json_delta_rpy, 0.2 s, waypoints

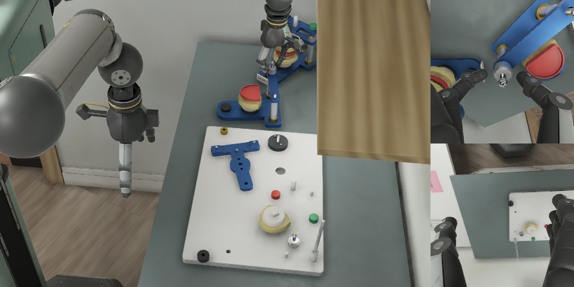R 351 -134 379, 0 0 -100, 0 100 0, 126, tips 0 -75 145, 23 74 147, 0 74 147, -23 74 147. L 626 525 141, -1 1 -100, -67 -74 0, 40, tips 0 30 145, 23 -102 129, 0 -28 147, -23 -102 129. Base. Camera 585 -939 1223, -6 72 -70, 100 9 0

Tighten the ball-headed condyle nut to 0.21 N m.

{"right": {"position": {"x": 0.0, "y": -0.1, "z": 0.0}, "rotation": {"roll": 0.0, "pitch": -0.1, "yaw": 0.0}}, "left": {"position": {"x": 0.0, "y": -0.8, "z": -6.5}, "rotation": {"roll": -0.5, "pitch": -0.5, "yaw": 0.0}, "grip": 0.25, "thumb": {"thumb_x": 0.0, "thumb_y": -5.0, "thumb_z": 0.0}, "index": {"index_x": 0.0, "index_y": 0.8, "index_z": 0.7}, "middle": {"middle_x": 0.0, "middle_y": 5.0, "middle_z": 0.0}, "ring": {"ring_x": 0.0, "ring_y": -0.2, "ring_z": -0.4}}, "base": {"forward": 0.0, "left": 0.1, "turn_left": 0.0}}
